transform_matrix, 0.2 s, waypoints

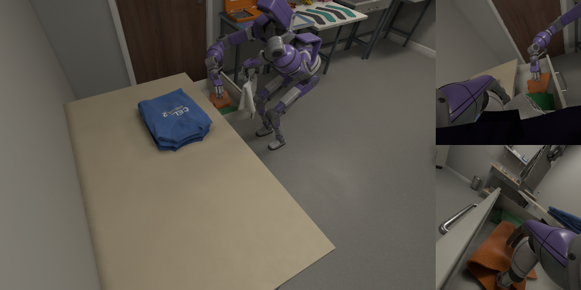R 570 -9 692, 4 21 -98, 21 95 21, 64, tips 16 3 123, 21 83 125, 4 83 125, -13 83 122. L 590 335 1013, 0 0 -100, -50 87 0, 4, tips 14 -41 123, 20 -60 125, 5 -60 125, -13 -55 122. Base. Camera 1278 1221 1697, -34 -59 -73, -88 48 2
right matrix: -0.978 0.205 0.040 0.570 0.209 0.955 0.211 -0.009 0.005 0.214 -0.977 0.692; gripper: 0.064; thumb: 0.016 0.003 0.123; index: 0.021 0.083 0.125; middle: 0.004 0.083 0.125; ring: -0.013 0.083 0.122
left matrix: -0.867 -0.498 0.004 0.590 -0.498 0.867 0.002 0.335 -0.004 0.000 -1.000 1.013; gripper: 0.004; thumb: 0.014 -0.041 0.123; index: 0.020 -0.060 0.125; middle: 0.005 -0.060 0.125; ring: -0.013 -0.055 0.122
base: 0.000 0.000 0.000

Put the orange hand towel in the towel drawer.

right matrix: -0.978 0.207 0.039 0.569 0.210 0.953 0.218 -0.011 0.008 0.221 -0.975 0.692; thumb: 0.016 0.005 0.123; middle: 0.004 0.084 0.125; ring: -0.013 0.084 0.122
left matrix: -0.867 -0.499 0.004 0.590 -0.499 0.867 0.002 0.335 -0.004 0.000 -1.000 1.013; gripper: 0.000; thumb: 0.018 -0.058 0.116; index: 0.020 -0.049 0.121; middle: 0.005 -0.054 0.123; ring: -0.013 -0.056 0.121
